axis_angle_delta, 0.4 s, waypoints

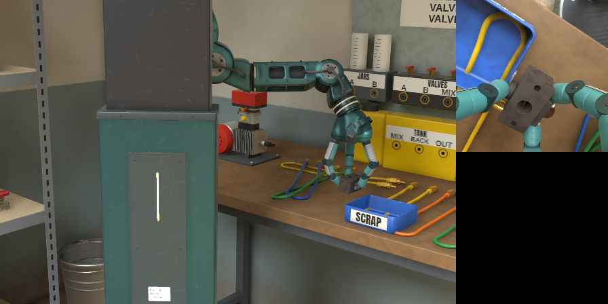R 50 -416 83, 1 0 -100, 63 77 1, 42, tips 0 -35 152, 23 13 151, -23 13 151. Base. Camera -1410 -169 505, 97 2 -24, 3 -100 1

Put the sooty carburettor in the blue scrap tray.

position: -6.7 -6.4 0.1; rotation: -0.05 0.04 -1.00 8.1; gripper: 2.7; thumb: 0.0 2.5 -1.0; index: -1.4 -2.1 -1.0; middle: 0.8 -1.3 -0.5
base: 0.0 0.0 0.0
